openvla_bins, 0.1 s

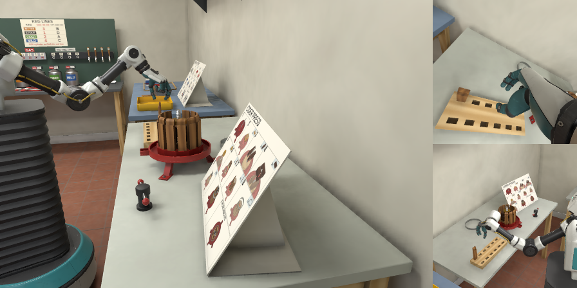R -266 -225 1465, 0 91 41, 100 0 -1, 39, tips 15 20 125, 24 74 126, 6 74 126, -10 40 66, -21 39 60. Base. Camera 454, 0 -94 -33

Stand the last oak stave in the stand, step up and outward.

124 126 145 131 118 125 105 128 128 128 128 128 128 128 128 128 128 128 128 128 128 128 128 128 128
